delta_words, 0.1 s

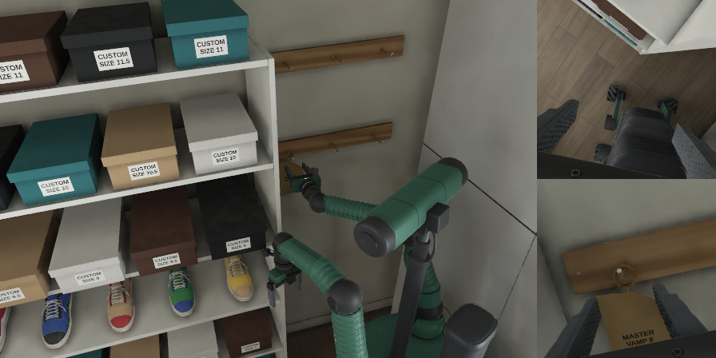R 65 889 1374, -27 4 96, 96 -1 27, 62. L 1 1188 980, 0 100 0, 78 0 62, 110. Camera 2169, -3 56 83, 100 5 0

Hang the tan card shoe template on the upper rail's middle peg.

R left 4 up 7 away 3 tipaway 2 cw 1 tipleft 1 L right 0 tipaway 0
